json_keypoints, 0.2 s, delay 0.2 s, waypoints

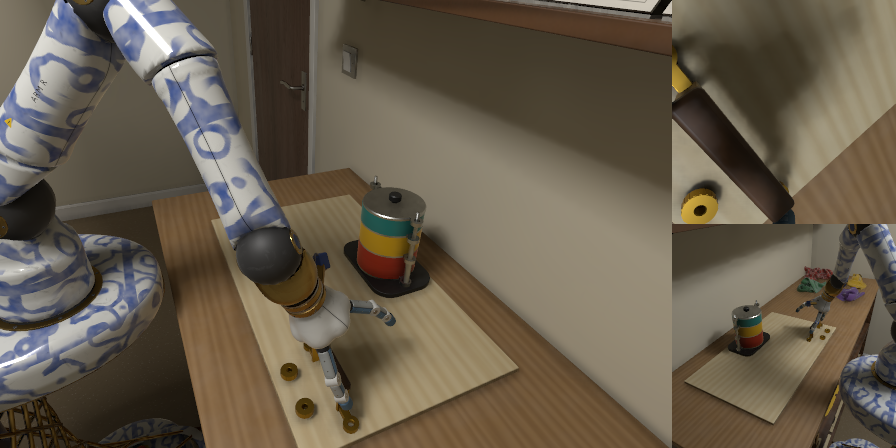R 469 -273 80, 47 0 -88, 43 -87 23, 142, tips 0 -80 147, 69 40 146, -69 40 147. Base. Camera 242 -639 589, 39 74 -54, 90 -44 5
{"arm": {"points": [412.6, -273.0, 186.0, 433.8, -202.3, 61.4, 503.4, -344.0, 98.2], "thumb": [0.0, -79.8, 146.5], "index": [69.4, 40.2, 146.3], "middle": [-69.2, 39.9, 146.6]}, "base": [0.0, 0.0, 0.000]}

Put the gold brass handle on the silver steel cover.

{"arm": {"points": [412.7, -271.6, 186.5, 440.8, -213.9, 65.0, 497.9, -330.8, 96.4], "thumb": [0.0, -67.3, 146.6], "index": [56.0, 32.5, 146.5], "middle": [-58.8, 33.7, 146.7]}, "base": [0.2, 0.1, 0.000]}
